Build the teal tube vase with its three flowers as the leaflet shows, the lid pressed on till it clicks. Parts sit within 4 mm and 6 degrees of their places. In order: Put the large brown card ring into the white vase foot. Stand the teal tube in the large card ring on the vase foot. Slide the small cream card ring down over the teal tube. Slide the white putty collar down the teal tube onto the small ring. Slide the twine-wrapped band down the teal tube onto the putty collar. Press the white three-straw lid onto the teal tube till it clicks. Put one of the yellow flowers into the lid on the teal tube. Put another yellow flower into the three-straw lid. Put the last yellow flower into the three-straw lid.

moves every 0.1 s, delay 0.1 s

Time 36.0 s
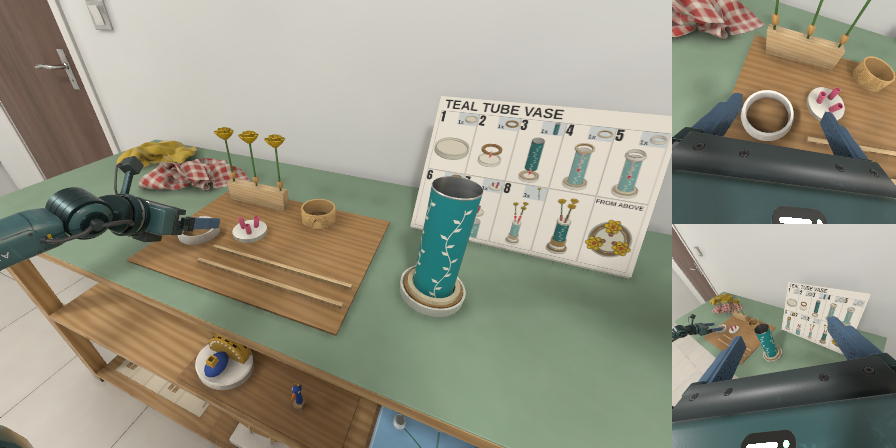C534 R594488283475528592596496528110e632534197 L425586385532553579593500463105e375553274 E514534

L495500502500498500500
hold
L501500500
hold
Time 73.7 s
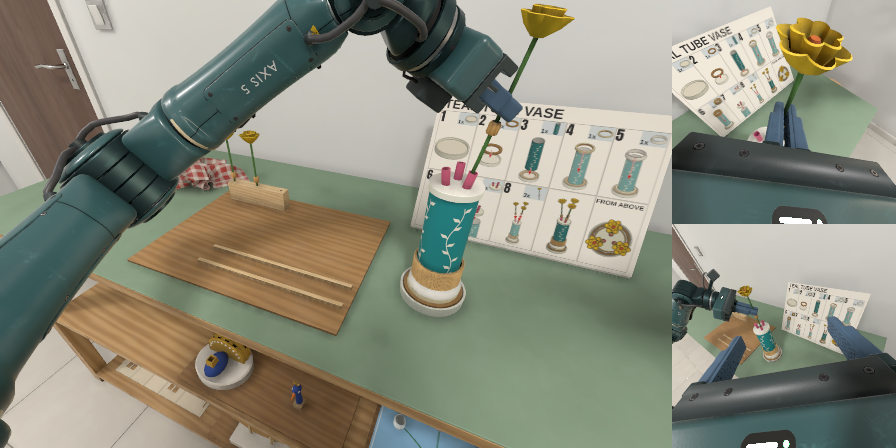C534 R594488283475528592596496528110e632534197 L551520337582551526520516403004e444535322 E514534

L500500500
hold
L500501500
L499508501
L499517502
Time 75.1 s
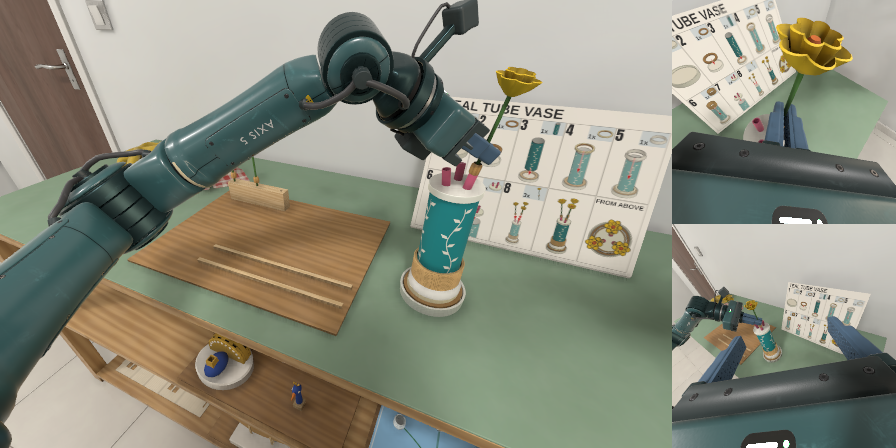C534 R594488283475528593596496528110e632534197 L550533339583550525519516403004e440543322 E514534

hold
L500500500500500500500
hold
L495499499
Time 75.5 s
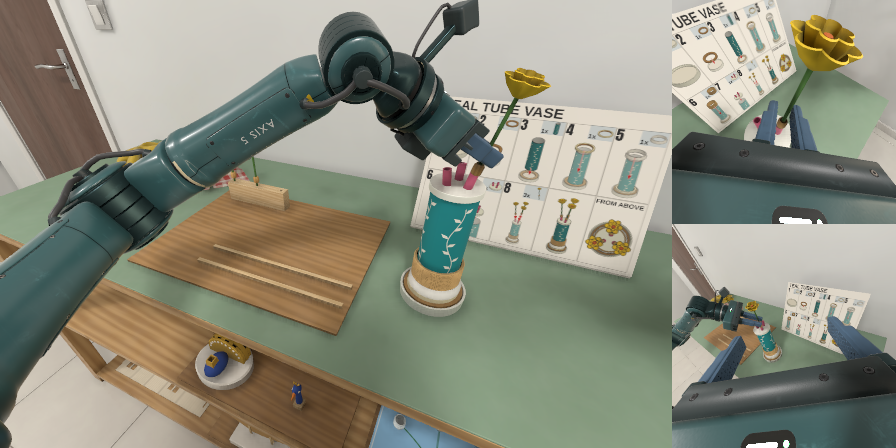C534 R594488283475528592596496528110e632534197 L550534339582551525519517403018e440543322 E514534

L487499497
L476498495
L466497494
L462500501500498500512
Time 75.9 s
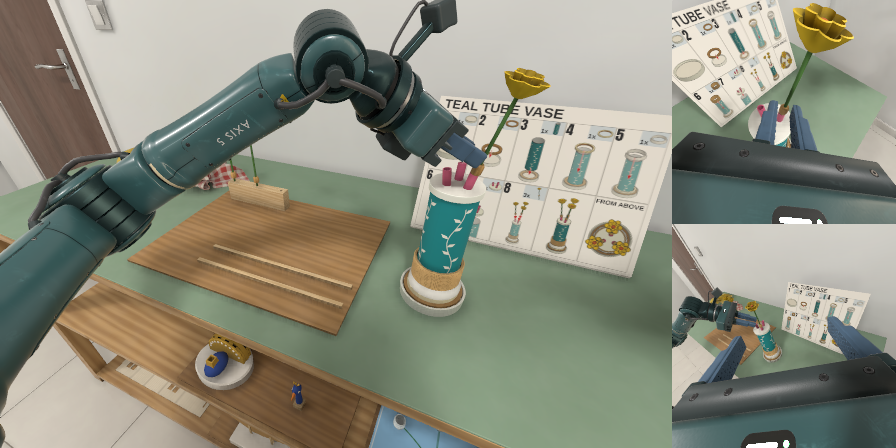C534 R594488283475528592596496528110e632534197 L540533337582551525519517403018e431544320 E514534

L464506513499495499500
L466511525499491499500
L464515533499489499500
L462516537499488498500
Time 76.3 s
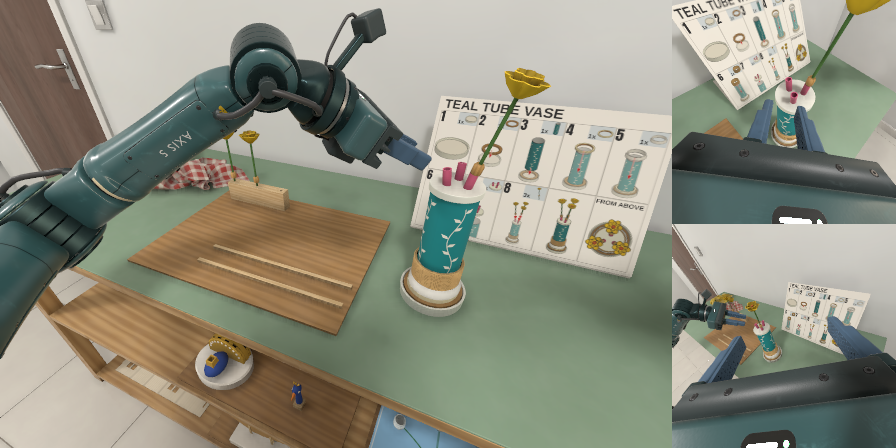C534 R594488283474528592596496528110e632534197 L525537346580550534531515406030e417548316 E514534

L461517538498487498500
L462517537498487498500
L461517537499487498500
L461518537499487498500
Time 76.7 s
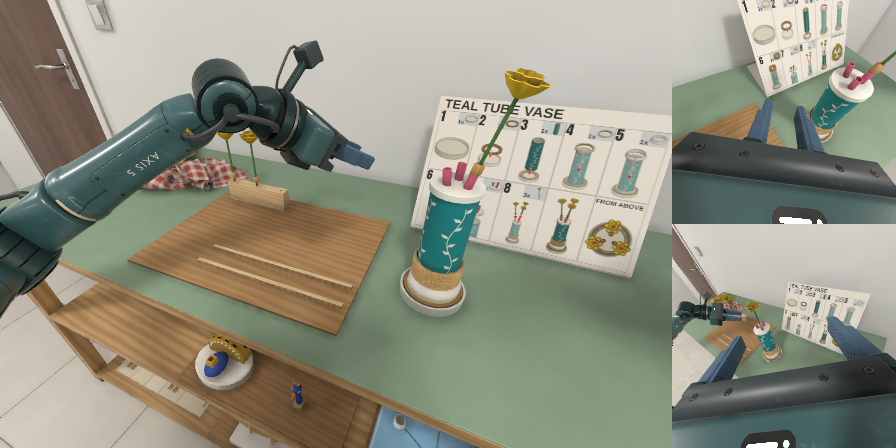C534 R594488283474528592596496528110e632534197 L508544363573548548549512414030e406553310 E514534

L461518537499487499500
L461518536499487499500
L460518536499486498500
L460517535499486498500
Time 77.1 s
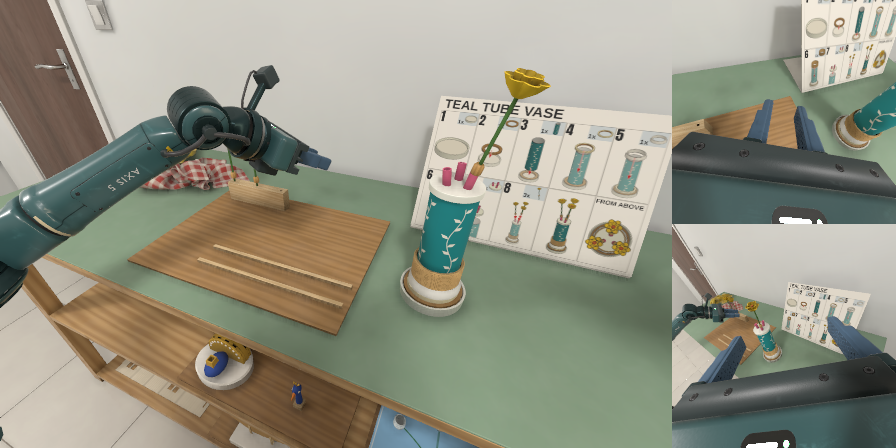C534 R594488283475528592596496528110e632534197 L491552379564547561565508425030e400555305 E514534

L460517535499487498500
L460518534499487498500
L459519534499486499500
L459518534498486498500e497500497
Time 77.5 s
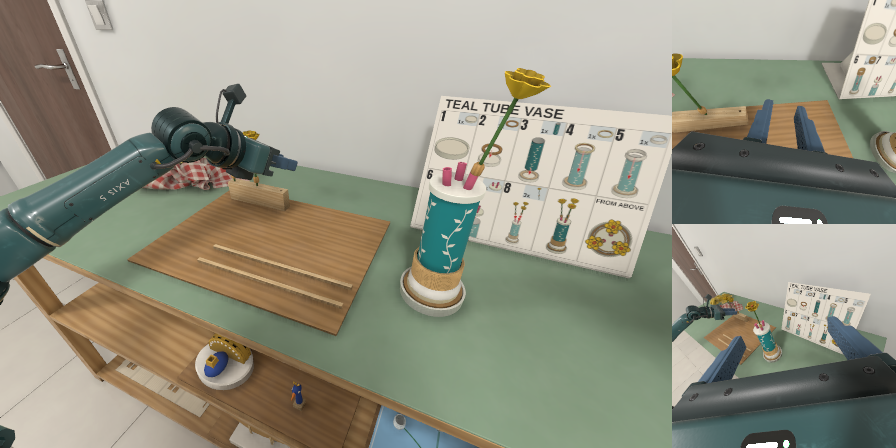C534 R594488283475528592596496528110e632534197 L474560395552547572579505439030e397557302 E514534

L459518533498487498500
L459516531499487499500
L461516529499488499500
L468513524499490499500
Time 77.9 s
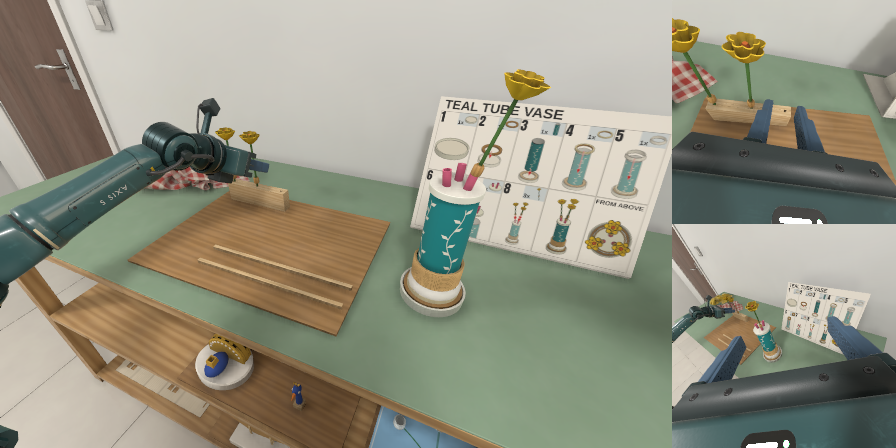C534 R594488283475528592596496528110e632534197 L456567409539548579589501455030e398558302 E514534

L478509516500492499500
L487505509500495499500
L494502504
hold
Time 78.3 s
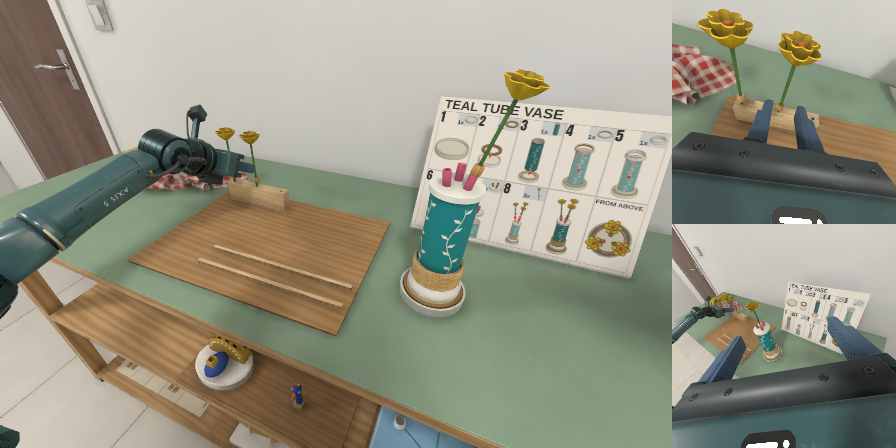C534 R594488283475528592596496528110e632534197 L449570414533548581593500462030e399559303 E514534

hold
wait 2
L503506506501500500500
L507511513
L509515517501500501500
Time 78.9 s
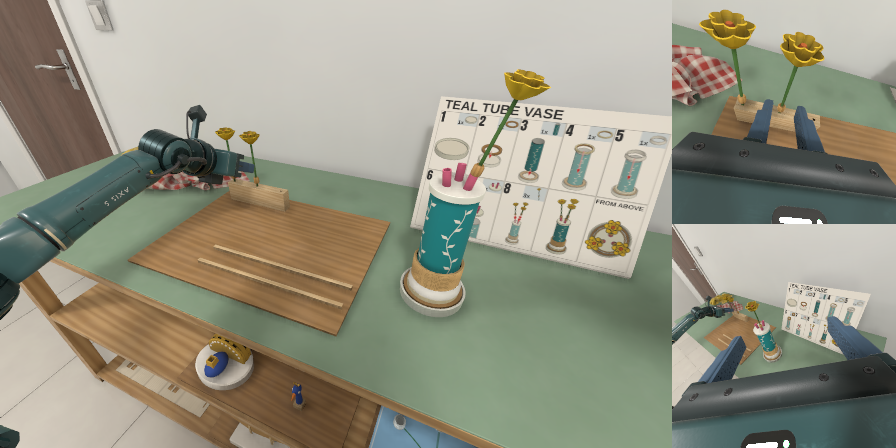C534 R594488283475528593596496528110e632534197 L450572416533547582593500462030e401560305 E514534

L508512518502500501500
L507509516
L506506514
L503503508
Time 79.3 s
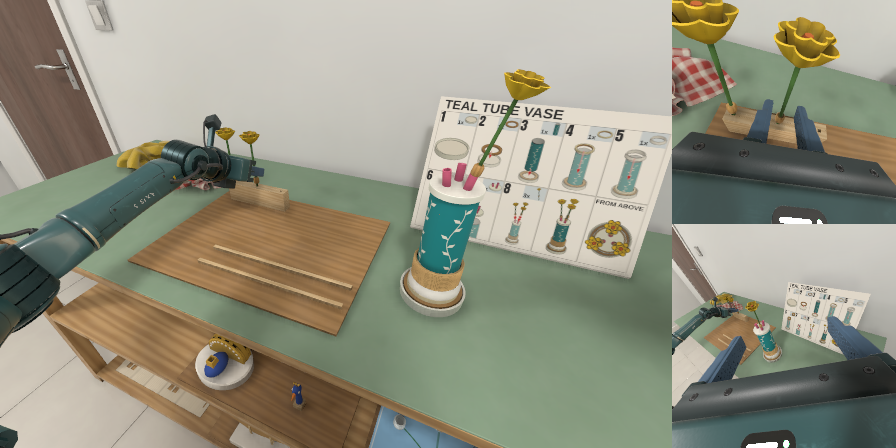C534 R594488283475528592596496528110e632534197 L454576423533546582593501462030e409561309 E514534

hold
hold
hold
L500500500500500500470
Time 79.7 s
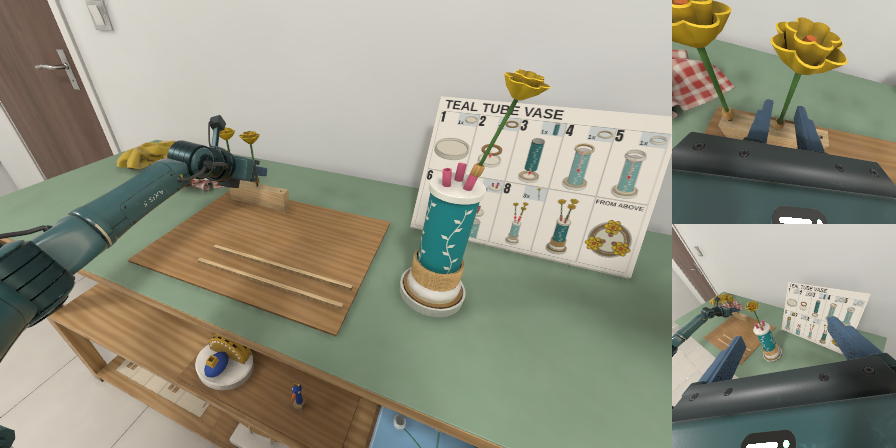C534 R594488283475528592596496528110e632534197 L454577425533546583593501462030e409561309 E514534

hold
hold
hold
hold
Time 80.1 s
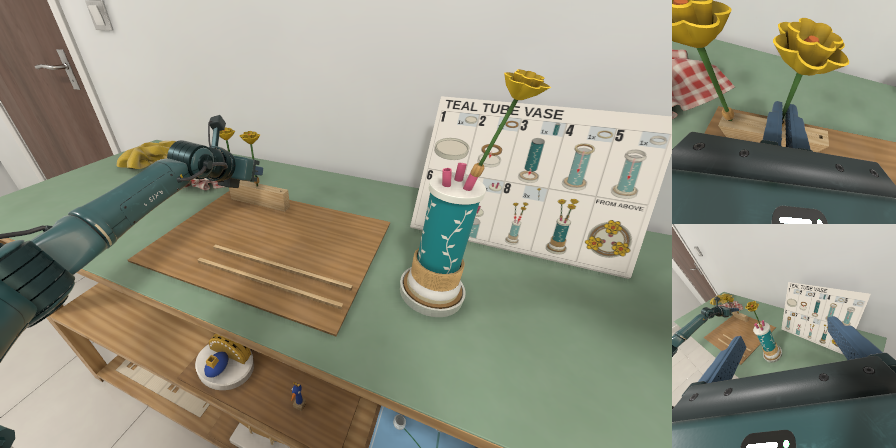C534 R594488283475528592596496528110e632534197 L454577425533546583593501462004e409561309 E514534

hold
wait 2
L501491500
L501480500
L501464500
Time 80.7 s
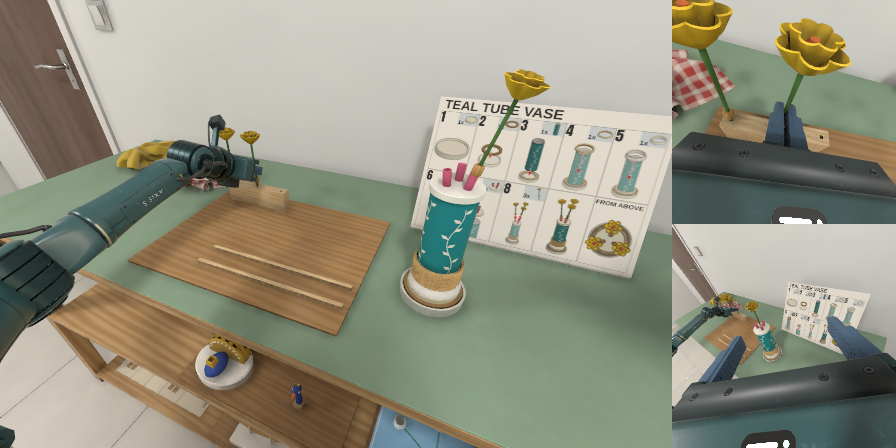C534 R594488283475528592596496528110e632534197 L454575424533546582593501462004e409560310 E514534

L501459499
L506463497499502499500
L515471493499505499500
L528478486498509500500
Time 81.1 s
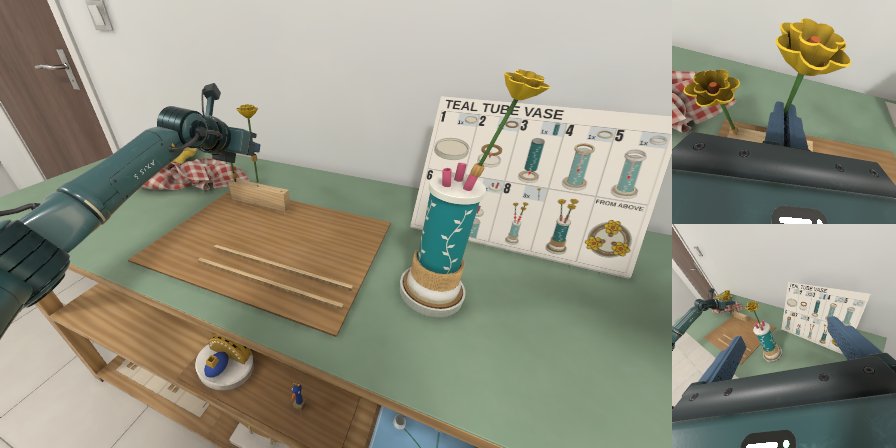C534 R594488283475528593596496528110e632534197 L456559423535546582592500460004e410554312 E514534

L540481480497512500500
L545481476497514500500
L546481475497515500500
L546480473496515500500
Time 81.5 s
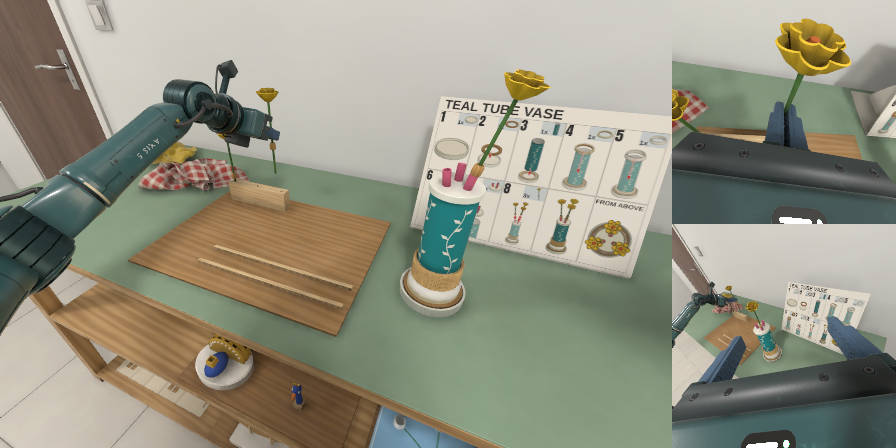C534 R594488283475528592596496528110e632534197 L473550414549549572583499444004e413551314 E514534

L546479472496514500500
L545478472497514499500
L544478471497515499500
L543478470497514500500
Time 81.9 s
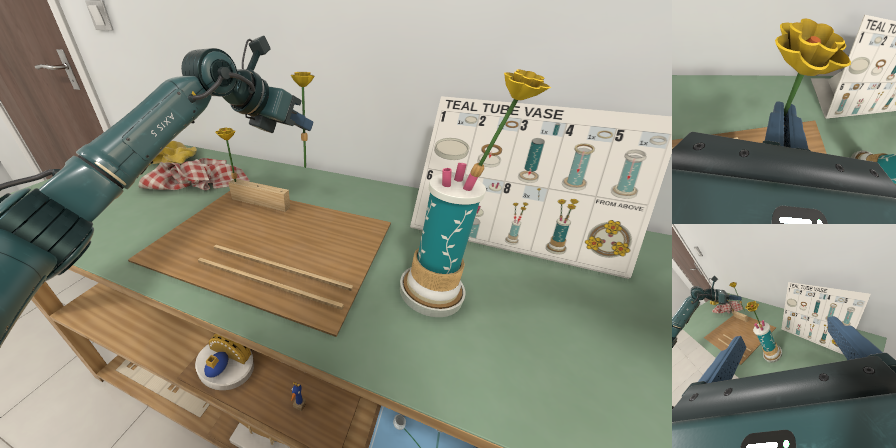C534 R594488283475528592596496528110e632534197 L493541402563552557569496428004e420547317 E514534

L542477470497514500500
L542477470497514500500
L542477470497513500500
L541476468497513500500
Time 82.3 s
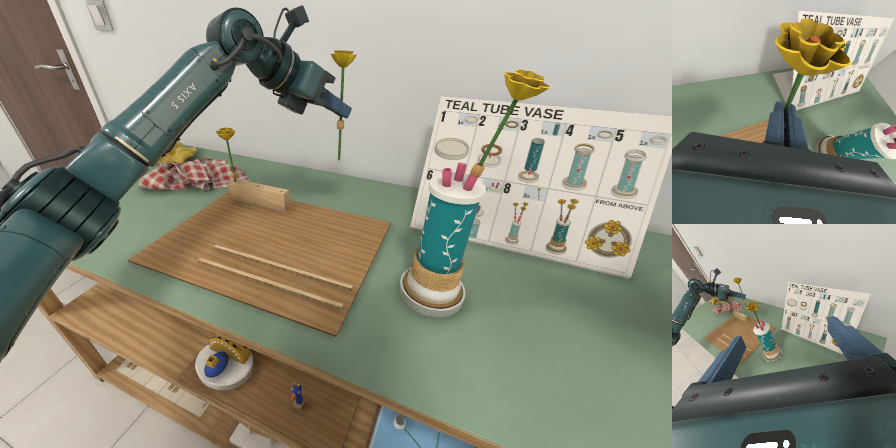C534 R594488283475528592596496528110e632534197 L511531388573555540552493415004e429541320 E514534

L540477468497513500500
L538478469497512500500
L534480473497510500500
L526484478498508499500
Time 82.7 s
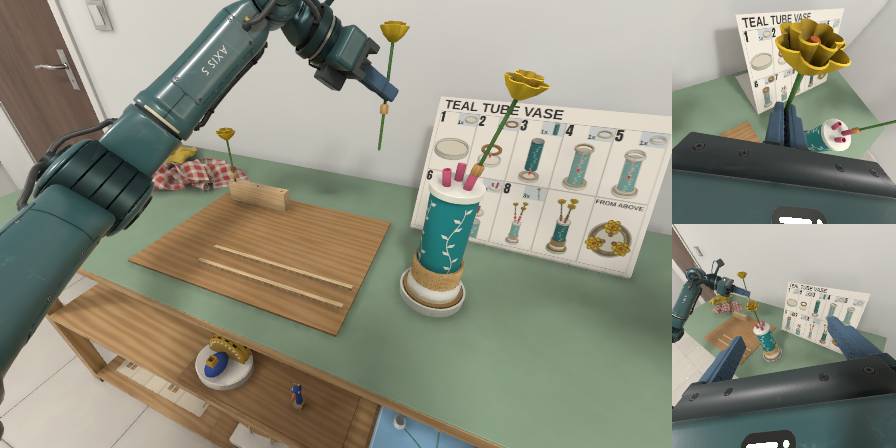C534 R594488283475528592596496528110e632534197 L528521374579557524536489407004e441534322 E514534

L516490486499505499500
L507495494499503500500
L503498498
L501500500500500500500
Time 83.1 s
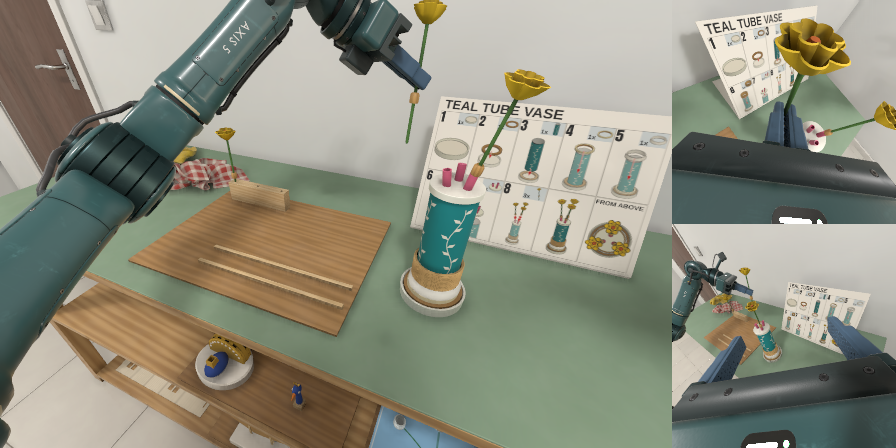C534 R594488283475528592596496528110e632534197 L534517369580557517529487405004e444532322 E514534

hold
L500501499
L506500494
L513499487
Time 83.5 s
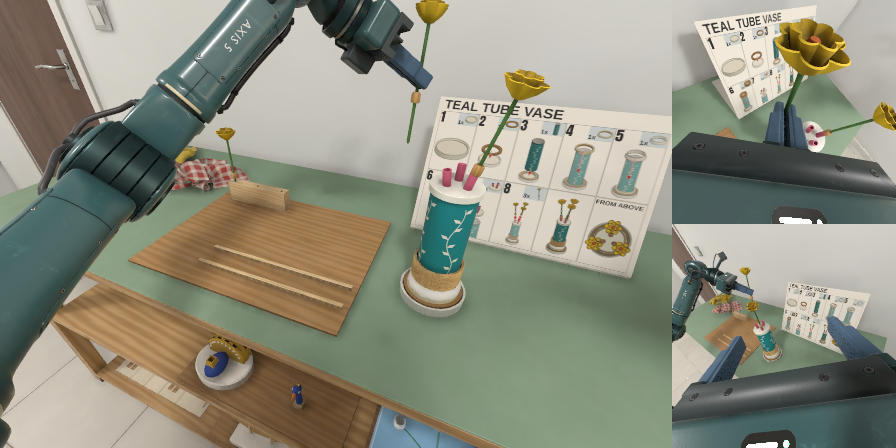C534 R594488283475528592596496528110e632534197 L535518368580557517529487405004e444532322 E514534

L523499477501500499500
L530499471
L529499472501500499500
L523499477
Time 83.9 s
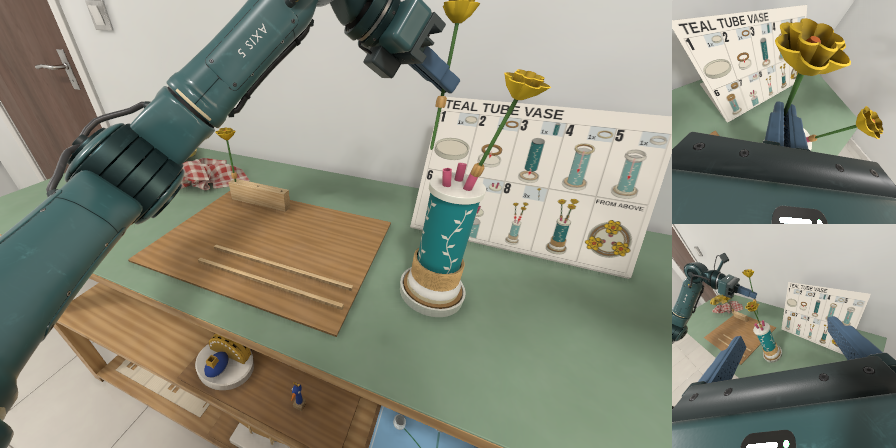C534 R594488283475528592596496528110e632534197 L545517358581556518529488405004e448533322 E514534

L513504485500500499500
L506508493
L501510497
L499509498
